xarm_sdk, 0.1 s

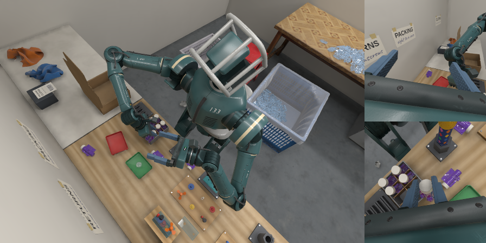R 293 -136 166, -42 28 -86, 53 85 2, 26. L 401 12 433, 47 -88 -7, -84 -42 -34, 110. Base. Camera 576 217 1098, -41 -28 -87, -71 70 11
right.set_servo_cartesian([293.2, -136.3, 166.1, 178.7, -30.7, 148.7])
right.set_gripper_position(203)
left.set_servo_cartesian([401.1, 11.7, 433.1, -101.6, -69.7, -141.0])
left.set_gripper_position(850)
base.move(0.0, 0.0, 0.0)

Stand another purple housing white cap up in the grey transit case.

right.set_servo_cartesian([286.0, -149.4, 171.7, 178.6, -34.0, 158.2])
right.set_gripper_position(0)
